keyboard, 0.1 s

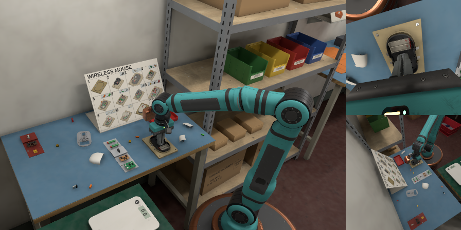R 19 998 1155, 0 100 0, -82 0 -57, 4. Camera 1829, 5 58 81, 100 -8 0

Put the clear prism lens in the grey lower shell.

> x4
